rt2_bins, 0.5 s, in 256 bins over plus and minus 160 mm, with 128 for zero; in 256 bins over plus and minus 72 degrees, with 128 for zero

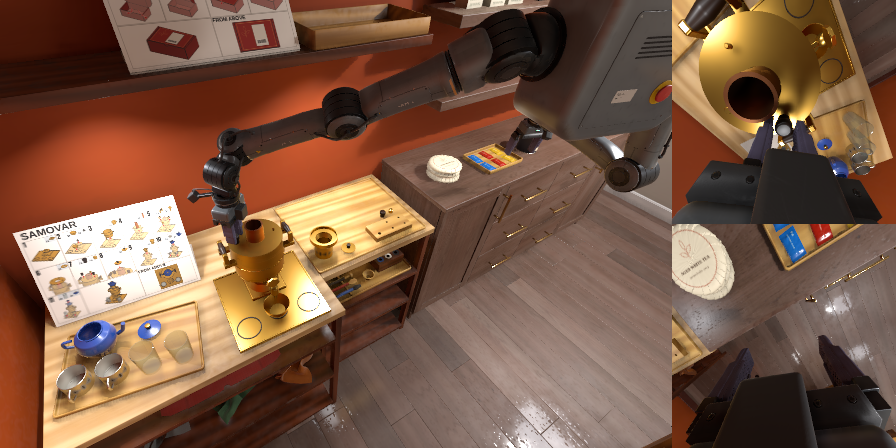R 367 -270 1067, 16 -1 -99, -7 -100 0, 94. L 193 827 1038, 0 2 -100, -87 50 1, 30. Base. Camera -565 763 1732, 71 -22 -67, -28 -96 3

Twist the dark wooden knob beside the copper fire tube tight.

0 128 128 128 128 128 128 0 128 128 128 128 128 127 220 128 128 128
